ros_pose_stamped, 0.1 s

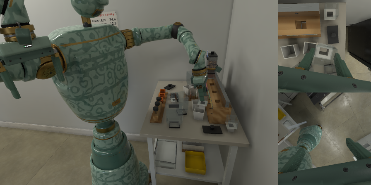R 250 -341 455, 0 0 -100, 0 -100 0, 110. L 508 280 180, 20 2 -98, 14 -99 1, 51. Base. Camera 730 -490 610, -58 68 -45, 79 61 -10
right_pose: {position: {x: 0.2500, y: -0.3412, z: 0.4555}, orientation: {x: -1.000, y: 0.001, z: 0.002, w: 0.001}}
right_gripper: {position: 0.1100}
left_pose: {position: {x: 0.5076, y: 0.2803, z: 0.1803}, orientation: {x: -0.992, y: -0.069, z: -0.103, w: 0.003}}
left_gripper: {position: 0.0511}
base: {forward: 0.0000, left: 0.0000, turn_left: 0.000}

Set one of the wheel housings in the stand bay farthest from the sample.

right_pose: {position: {x: 0.2498, y: -0.3411, z: 0.4556}, orientation: {x: -1.000, y: 0.001, z: 0.002, w: 0.001}}
left_pose: {position: {x: 0.5284, y: 0.3219, z: 0.2022}, orientation: {x: -0.985, y: -0.138, z: -0.104, w: 0.012}}
left_gripper: {position: 0.0462}
base: {forward: -0.0001, left: -0.0001, turn_left: 0.000}
